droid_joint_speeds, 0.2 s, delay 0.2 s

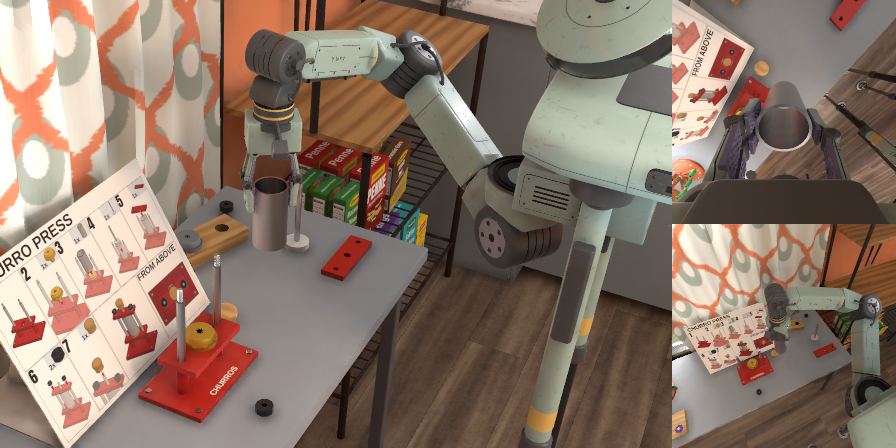R joints 36 116 -65 104 -58 106 -47, 603 165 288, 0 0 -100, -82 -57 0, 57. Torso joints 572. Base. Camera -10 1414 1147, 31 -78 -55, -91 -41 7

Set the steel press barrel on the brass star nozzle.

[-0.77, 0.15, -0.37, -0.76, -0.11, 0.06, -0.06, 0.61, 0.000, 0.000, 0.000, 0.00]
